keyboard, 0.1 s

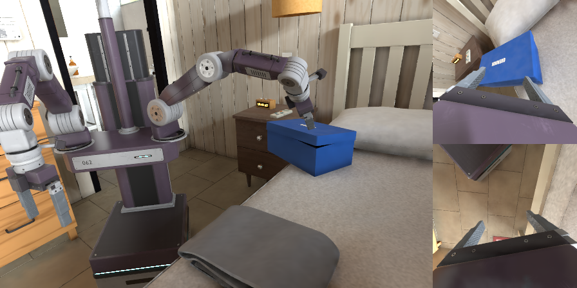R -464 386 562, 0 100 0, 93 0 -36, 110. L 299 271 920, 37 65 66, 13 66 -73, 100. Camera 1025, -3 37 93, 100 8 0

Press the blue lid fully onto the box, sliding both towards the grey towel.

L> d6 r5 w22 k7 q4 l2
